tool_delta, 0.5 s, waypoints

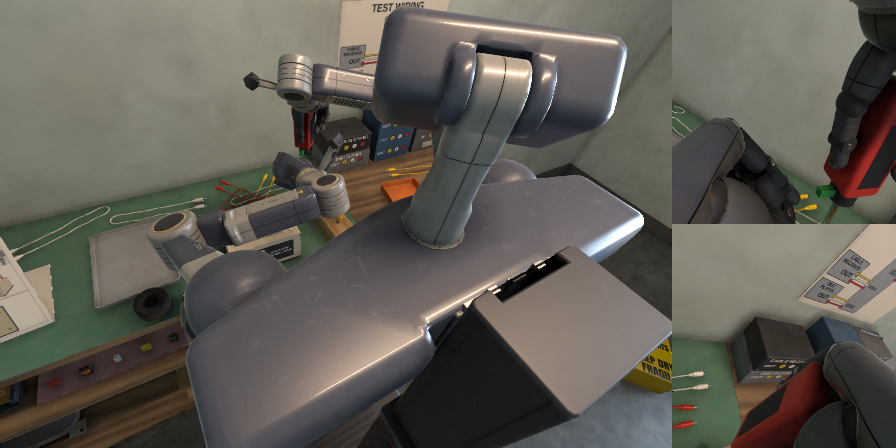R -44 463 750, 2 99 11, 19 -11 98, 36, tips 17 13 124, 22 64 127, 5 64 127, -12 55 121, -28 56 109. L -59 513 680, 11 54 83, 96 17 -24, 0, tips 21 -44 80, 18 -48 124, 6 -43 74, -10 -40 66, -22 -39 59. Base. Camera 789, 6 73 68, 100 -8 0

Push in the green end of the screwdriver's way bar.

R499500499500500500485t502536491i498477491m500488496r500500500 L507499512500500500500t501499501i499499500m500500500r500500500l500500500 B500500500
